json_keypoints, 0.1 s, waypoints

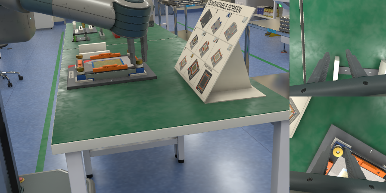R 504 -107 68, 0 0 -100, -93 -37 0, 39. L 479 455 130, 0 -1 -100, 24 -97 1, 46. Base. Camera 299 -1424 385, 15 93 -33, 98 -19 -7
{"right": {"points": [504.0, -107.1, 187.9, 531.7, -96.6, 67.9, 476.7, -118.2, 67.8]}, "left": {"points": [478.3, 456.0, 249.5, 486.3, 423.2, 129.8, 470.8, 487.4, 129.3]}, "base": [0.0, 0.0, 0.000]}

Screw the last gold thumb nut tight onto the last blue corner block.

{"right": {"points": [503.7, -107.3, 187.1, 525.6, -87.6, 67.1, 482.2, -127.8, 67.1]}, "left": {"points": [478.3, 456.1, 249.5, 486.3, 423.4, 129.6, 470.7, 487.5, 129.3]}, "base": [0.2, 0.1, 0.000]}
